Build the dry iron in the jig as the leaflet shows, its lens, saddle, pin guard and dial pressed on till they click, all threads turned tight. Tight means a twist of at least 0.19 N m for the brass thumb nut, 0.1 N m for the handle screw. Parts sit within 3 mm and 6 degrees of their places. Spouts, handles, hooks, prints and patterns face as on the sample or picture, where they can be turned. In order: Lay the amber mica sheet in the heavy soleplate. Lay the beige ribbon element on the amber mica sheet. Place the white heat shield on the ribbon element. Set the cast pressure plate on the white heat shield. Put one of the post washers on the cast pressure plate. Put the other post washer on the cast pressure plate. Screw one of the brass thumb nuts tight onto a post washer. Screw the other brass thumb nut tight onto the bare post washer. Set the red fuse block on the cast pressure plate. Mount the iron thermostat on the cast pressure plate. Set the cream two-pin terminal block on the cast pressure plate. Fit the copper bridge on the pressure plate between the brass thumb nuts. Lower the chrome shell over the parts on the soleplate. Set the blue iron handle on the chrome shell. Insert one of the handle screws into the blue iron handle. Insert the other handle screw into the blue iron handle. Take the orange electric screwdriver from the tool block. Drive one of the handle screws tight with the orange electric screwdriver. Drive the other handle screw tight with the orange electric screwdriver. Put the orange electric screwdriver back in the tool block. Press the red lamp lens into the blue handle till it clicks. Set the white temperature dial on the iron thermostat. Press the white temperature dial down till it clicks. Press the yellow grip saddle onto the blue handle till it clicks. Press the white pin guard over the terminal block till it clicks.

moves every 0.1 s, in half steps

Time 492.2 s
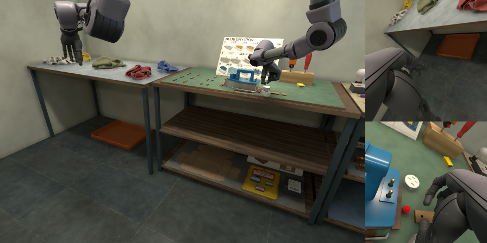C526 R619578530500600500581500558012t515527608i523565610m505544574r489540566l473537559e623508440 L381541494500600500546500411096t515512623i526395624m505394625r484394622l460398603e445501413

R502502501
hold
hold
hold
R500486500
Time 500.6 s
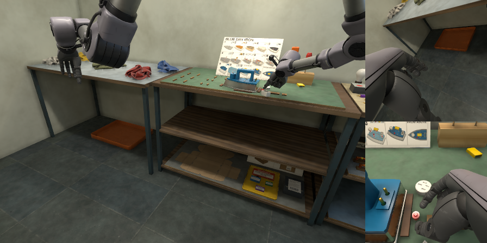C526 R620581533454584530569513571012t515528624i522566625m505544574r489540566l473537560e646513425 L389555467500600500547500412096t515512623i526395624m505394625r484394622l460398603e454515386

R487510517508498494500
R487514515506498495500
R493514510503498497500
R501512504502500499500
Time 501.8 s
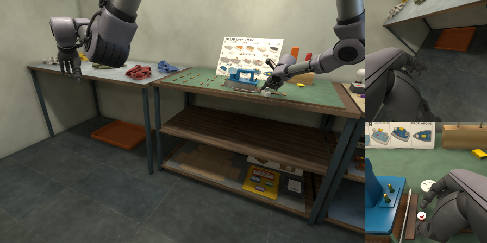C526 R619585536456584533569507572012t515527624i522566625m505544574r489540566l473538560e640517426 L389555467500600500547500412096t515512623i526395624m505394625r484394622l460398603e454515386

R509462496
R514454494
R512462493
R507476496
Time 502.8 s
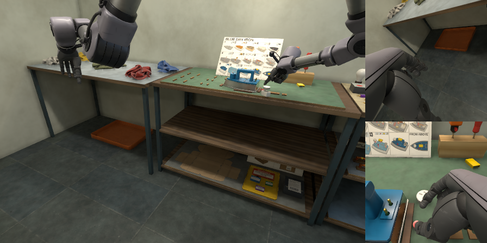C526 R621575534457584533569507572013t515527624i522566625m505544574r489540566l473538560e649511425 L389555467500600500547500412096t515512623i526395624m505394625r484394622l460398603e454515386

Rt500481502i502525502
Rt500469500i503530500
Rt501470497i503528497
Rt500479497
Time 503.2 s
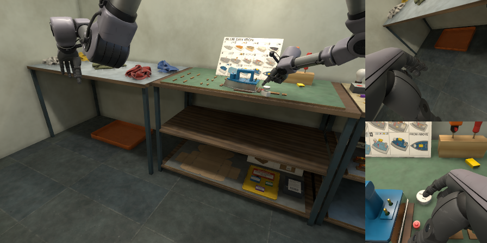C526 R621575534457584533569507572057t515498626i525597626m505544574r489540566l473538560e649511425 L389555467500600500547500412096t515512623i526395624m505394625r484394622l460398603e454515386

Rt500489497
Ri500502500
hold
hold
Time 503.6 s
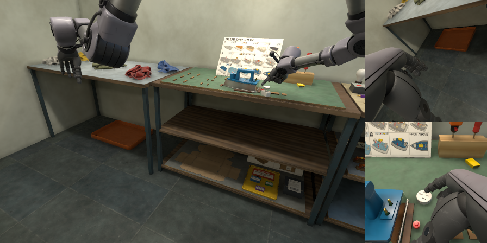C526 R621575534457584533569507572071t515488623i526605625m505544574r489540566l473538560e649511425 L389555467500600500547500412096t515512623i526395624m505394625r484394622l460398603e454515386

hold
R496514499497500495500t500508502i499495501
R492530500492502491500t500512502i499492501
R487538500491502489500t500514501i499489500
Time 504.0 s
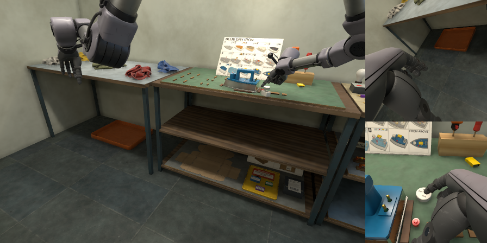C526 R621577534459585532569507572066t515491624i525601626m505544574r489540566l473538560e646514425 L389555467500600500547500412096t515512623i526395624m505394625r484394622l460398603e454515386

R487536500491502489500t500512497i499490500
R492524500494502492500t500510492i499490494
R496514499t500510488i499490490
R498508499499500498500t500510487i499490487
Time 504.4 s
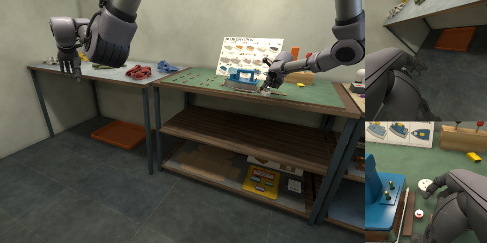C526 R619584534464589528570506571042t515508620i524586623m505544574r489540566l473538560e639518426 L389555467500600500547500412096t515512623i526395624m505394625r484394622l460398603e454515386

Rt500510491i499491489
R499502502498500499500t500510495i499491493
R500500500t500510498i499490497
Rt500506499i499490499
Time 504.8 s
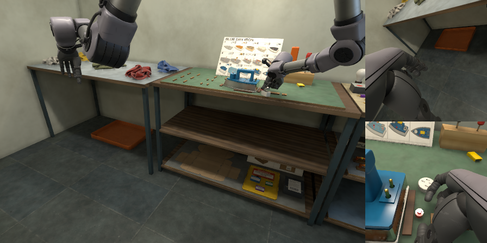C526 R619585534465590527570506571021t515522608i523572609m505544574r489540566l473538560e638518427 L389555467500600500547500412096t515512623i526395624m505394625r484394622l460398603e454515386

Rt500503500i499495500
Ri499496500
hold
Rt500501500
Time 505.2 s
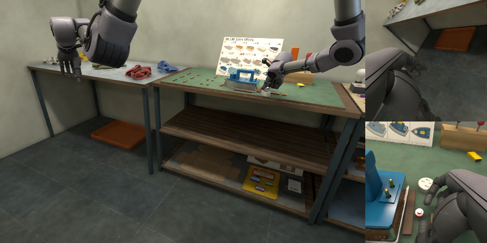C526 R619585534465590527570507571014t515525608i523565609m505544574r489540566l473538560e638518427 L389555467500600500547500412096t515512623i526395624m505394625r484394622l460398603e454515386

Rt500503500
Rt500500499i500499500
Rt500499500
Rt501500500i500500501
Rt501502500i500498499m500500499r500500499l500500499
Rt500501500i500501500m500500501r500501500l500500499
Rt500502500m500500501r500500501l500501500
Ri500501500m500500501r500500501l500500501
hold
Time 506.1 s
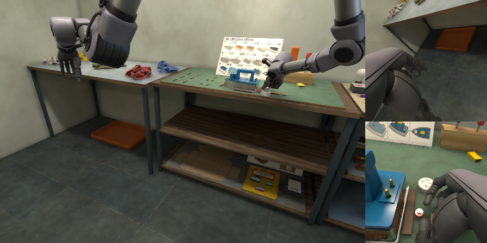C526 R619585534465590527570507571011t516528608i523565609m505543575r489540567l473538559e638518427 L389555467500600500547500412096t515512623i526395624m505394625r484394622l460398603e454515386

R499502504500498500500
R494508513500494500500
R491512518502492501500
R492514514502494501500
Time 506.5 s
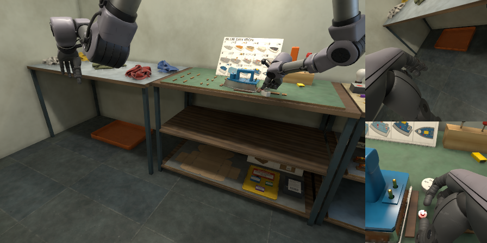C526 R618586536464590526568506573011t516528608i523565609m505543575r489540567l473538560e637519429 L389555467500600500547500412096t515512623i526395624m505394625r484394622l460398603e454515386

R496514507500496500500
R500512500
R500510500
R500508500
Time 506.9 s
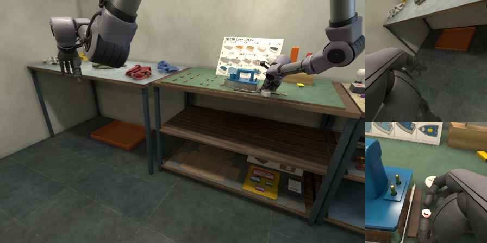C526 R617589537463590525567506574011t516528608i523565609m505543575r489540567l473538560e635520430 L389555467500600500547500412096t515512623i526395624m505394625r484394622l460398603e454515386

R500504500
R500502500
hold
hold
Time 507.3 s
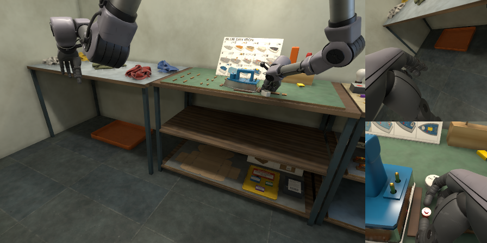C526 R617589537463590525567506574011t516528608i523565609m505543575r489540567l473538560e634520430 L389555467500600500547500412096t515512623i526395624m505394625r484394622l460398603e454515386

R502500501
Rt500501500i500499500
Rt500505500i500496500
hold
Ri500496500
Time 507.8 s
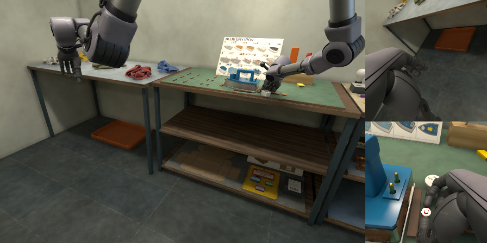C526 R617589537463590525567506574007t516531608i522562609m505543575r489540567l473538560e635520430 L389555467500600500547500412096t515512623i526395624m505394625r484394622l460398603e454515386

Ri500496500
Rt500502500i500496500
Rt500498500i500499500m500500499r500500499
Rt500500499i500499499m500500497r500500497l500500498
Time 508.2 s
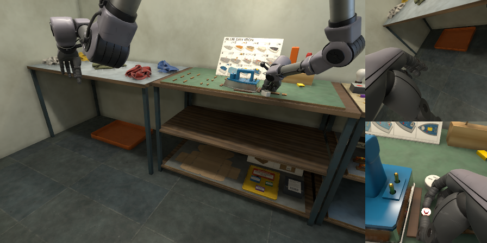C526 R617589537463590525567506574004t516532609i522559610m505544575r489540566l473538560e635520430 L389555467500600500547500412096t515512623i526395624m505394625r484394622l460398603e454515386

hold
R500498500t500504499i500498499m500500497r500500497l500500497
R500494500m500500497r500500497
R500492500m500500497r500501498l500500498
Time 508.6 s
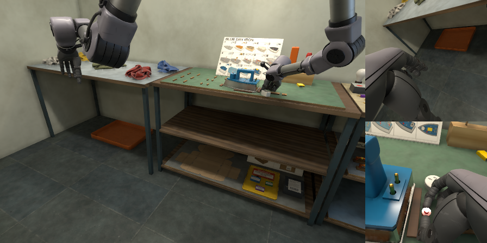C526 R617589537463590525567506574003t516533608i522559609m505544571r489540563l473538557e635520430 L389555467500600500547500412096t515512623i526395624m505394625r484394622l460398603e454515386

R500492500r500501498l500501498
R500492500
R500494500m500500499
hold
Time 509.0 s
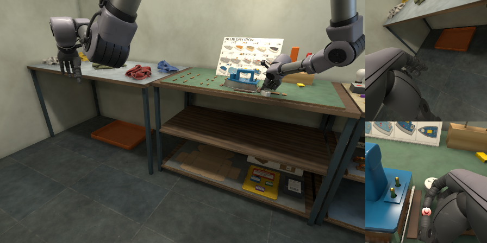C526 R617587537464590525567506574003t515533608i522559609m505544569r488541561l473538555e636519429 L389555467500600500547500412096t515512623i526395624m505394625r484394622l460398603e454515386

hold
hold
R510486495501498498500
R524474488498496493500
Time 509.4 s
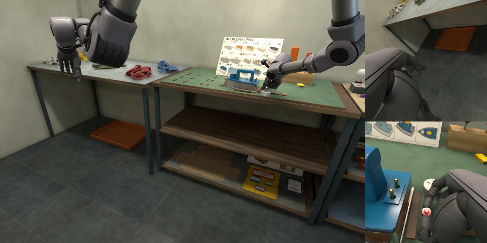C526 R619585536464590525566506575003t515533608i522559609m505544568r488541561l473539555e637519429 L389555467500600500547500412096t515512623i526395624m505394625r484394622l460398603e454515386

R544476484492488479500
R556488485487478465500
R558494486486474456500
R559498484484472454500
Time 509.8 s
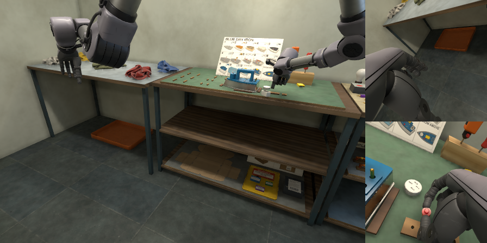C526 R631583532486598512554497584003t515533608i522559609m505544568r488541561l473539555e645514429 L389555467500600500547500412096t515512623i526395624m505394625r484394622l460398603e453515386

R557500483485472452500
R559500484486472450500
R555502485487474450500
R550504486490474449500
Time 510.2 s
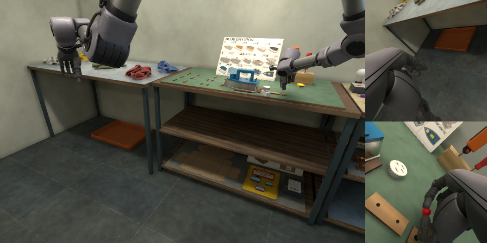C526 R644583529520598503534491594003t515533608i522559609m505544568r488541561l473539555e647512429 L389555467500600500547500412096t515512623i526395624m505394625r484394622l460398603e453515386

R543506488492476450500
R539508488494476448500
R536510490499476448500
R536512490501478448500
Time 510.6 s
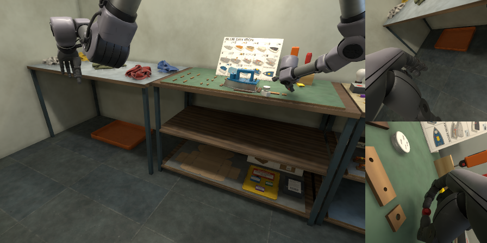C526 R654584526554584506512485598003t515533608i522559609m505544568r488541561l473539555e644515427 L389555467500600500547500412096t515512623i526395624m505394625r484394622l460398603e454515386

R532512491500480452500
R527510493500480456500
R522508496499484466500
R518510495501488475500
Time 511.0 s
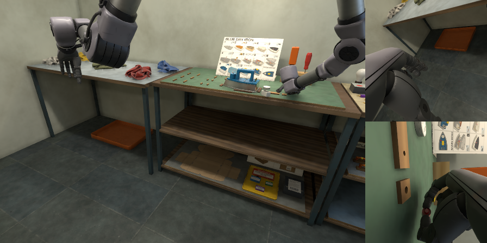C526 R660586525575565513495485599003t515533608i522559609m505544568r488541561l473539555e641517426 L389555467500600500547500412096t515512623i526395624m505394625r484394622l460398603e454515386

R511508499500494485500
R504506499500498494500
R502502501501498498500
R502502499501498498500
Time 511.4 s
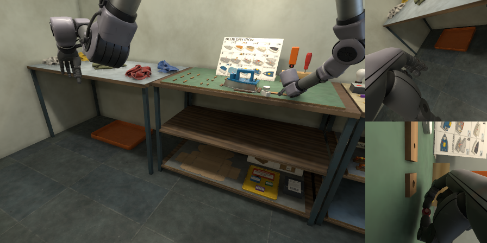C526 R661587525578561516492485599003t515533608i522559609m505544568r488541561l473539555e640517426 L389555467500600500547500412096t515512623i526395624m505394625r484394622l460398603e454515386

R502502499
hold
hold
hold
R500502500
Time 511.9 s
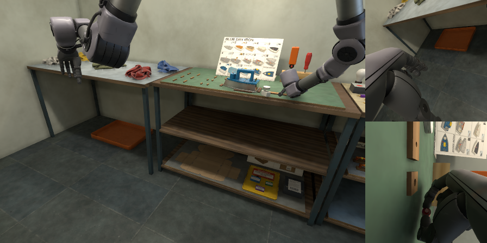C526 R662587525578560516492485599003t515533608i522559609m505544568r488541561l473539555e640517426 L389555467500600500547500412096t515512623i526395624m505394625r484394622l460398603e454515386

R500504500
R500504500
R500504500t501501499
Rt500501500i500499500
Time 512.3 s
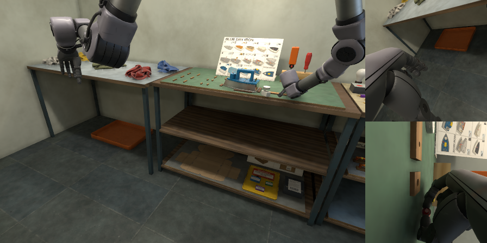C526 R662588525578560516492485599003t516533608i522559609m505544568r488541561l473539555e639518426 L389555467500600500547500412096t515512623i526395624m505394625r484394622l460398603e454515386

Rt500499500i500501500
hold
Rt500499500i500501500
Rt500499500i500501500
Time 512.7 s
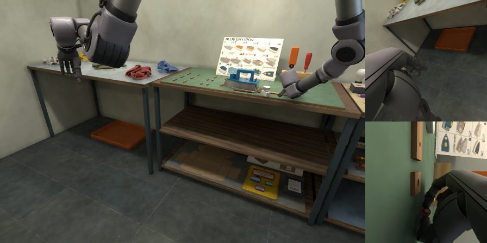C526 R662588525578561516492485599005t515532608i522560609m505544568r488541561l473539555e639518426 L389555467500600500547500412096t515512623i526395624m505394625r484394622l460398603e454515386

Rt500497500i500503500
Rt500496500i500504500
Rm500500503r500499502l500500502
Ri500502500m500500504r500499504l500499503
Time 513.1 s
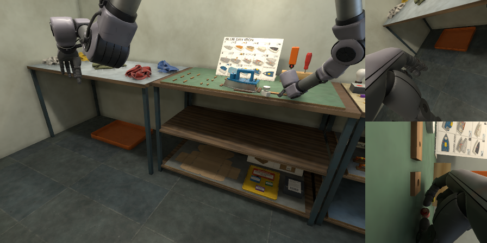C526 R662588525578560516492485599010t515528608i522564609m505544569r489541561l473538555e639518426 L389555467500600500547500412096t515512623i526395624m505394625r484394622l460398603e454515386

Ri500501500m500500505r500499504l500499503
R500498500r500500503l500499502
R500494500m500500502r500500502l500500502
R500494500
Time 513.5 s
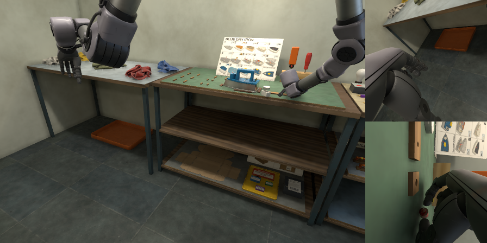C526 R662587525578561516492485599011t515528608i522565609m505543574r489540566l473537559e640518426 L389555467500600500547500412096t515512623i526395624m505394625r484394622l460398603e454515386

R500494500
hold
hold
hold
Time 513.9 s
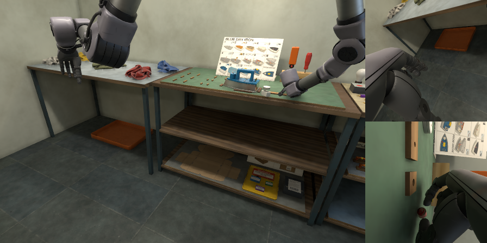C526 R662586525578560516492485599011t515528608i522565609m505543574r489540566l473538560e640517426 L389555467500600500547500412096t515512623i526395624m505394625r484394622l460398603e454515386

R502496501500500508500
R502492499498498520500
R504488499496498528500
R504490499494500536500
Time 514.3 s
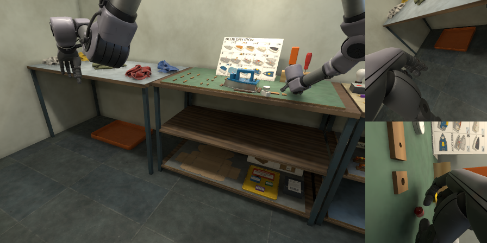C526 R662586525570570516493485599011t515528608i522565609m505543574r489540566l473538560e645514425 L389555467500600500547500412096t515512623i526395624m505394625r484394622l460398603e454515386

R502492501495500538500
R502496501495500538500
R502498501495502538500
R502500501493502538500
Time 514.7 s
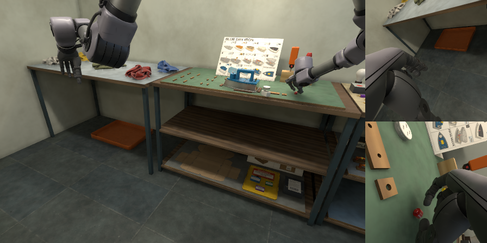C526 R661585525545588512498488599011t515528608i522565609m505543574r489540566l473538560e654507425 L389555467500600500547500412096t515512623i526395624m505394625r484394622l460398603e453515386

R502498501493502540500
R502498501493502540500
R502500501493502540500
R504502501493502538500
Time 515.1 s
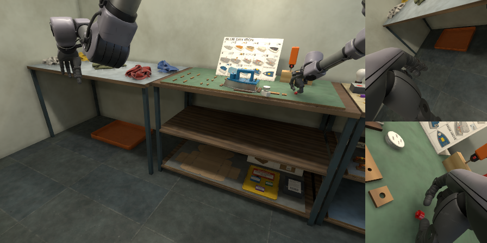C526 R660586525518598507502493600011t515528608i522565609m505543574r489540566l473538560e662499428 L389555467500600500547500412096t515512623i526395624m505394625r484394622l460398603e453515386

R504502501493502538500
R502500501493502538500
R502502501492500535500
R502502499492500533500
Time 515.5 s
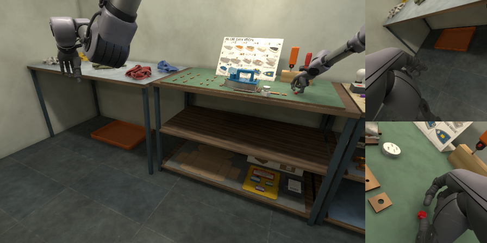C526 R660586524492600502503499600011t515528608i522565609m505543574r489540566l473538560e666493431 L389555467500600500547500412096t515512623i526395624m505394625r484394622l460398603e453515386

R502502501493502529500
R502502499495502524500
R502504501496500522500
R502504501494500519500
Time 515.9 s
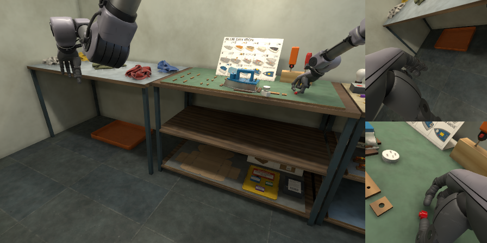C526 R660587524475597499504502600011t515528608i522565609m505543574r489540566l473538560e668489436 L389555467500600500547500412096t515512623i526395624m505394625r484394622l460398603e454515386

R502502501495502517500
R501502498495500517500
R501504498494500521500
R498502501495500524500
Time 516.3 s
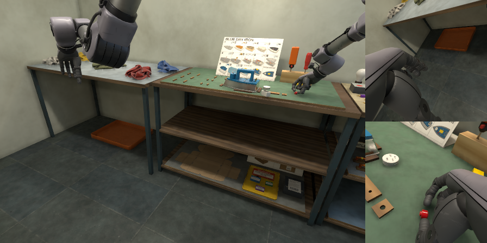C526 R660587524462592496504506600011t515528608i522565609m505543574r489540566l473538560e668487442 L389555467500600500547500412096t515512623i526395624m505394625r484394622l460398603e454515386

R498502501495500524500
R498502499496500522500
R498502499498500514500
hold
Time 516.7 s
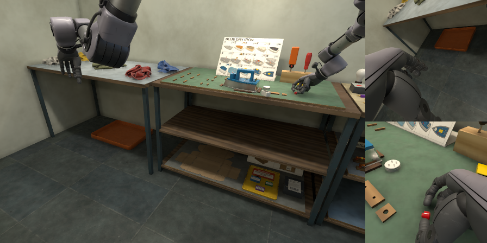C526 R659587524451587495503508600011t515528608i522565609m505543574r489540566l473538560e665489447 L389555467500600500547500412096t515512623i526395624m505394625r484394622l460398603e454515386

hold
hold
R504504499499500504500
R506508500498500506500
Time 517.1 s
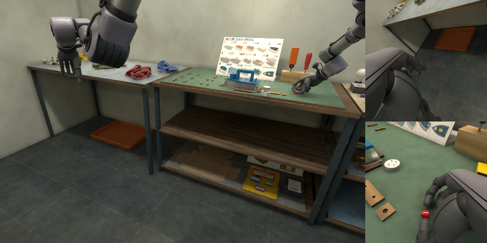C526 R659588524450586494503508600011t515528608i522565609m505543574r489540566l473538560e664490447 L389555467500600500547500412096t515512623i526395624m505394625r484394622l460398603e454515386

R502510501
R500508500
R501508498
R500506500
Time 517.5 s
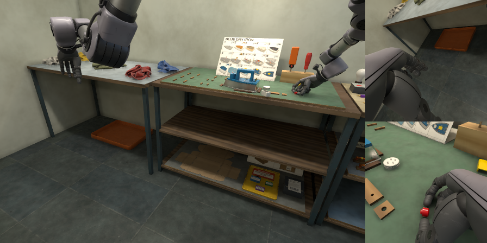C526 R659590524448585494503509600011t515528608i522565609m505543574r489540566l473538560e662492448 L389555467500600500547500412096t515512623i526395624m505394625r484394622l460398603e454515386

hold
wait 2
Rt500504500i500497500
Rt500505500i499495500
hold
